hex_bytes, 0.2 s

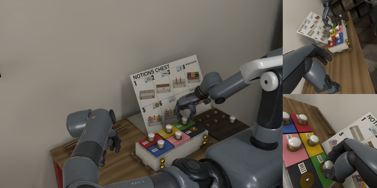R 192 818 1196, 0 100 0, -94 0 35, 21, tips 16 26 123, 25 64 125, 6 64 125, -14 42 57. L -113 728 844, 0 100 1, -43 0 -90, 66, tips 17 -6 124, 27 -88 125, 6 -88 125, -13 -40 67. Base. Camera 936, 0 50 87, 100 0 0

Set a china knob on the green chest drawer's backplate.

80F80A7F28037FA9ABF0B800800800800800800800800800800800800800800800800800800509800800800800800800800800800800800800800800800
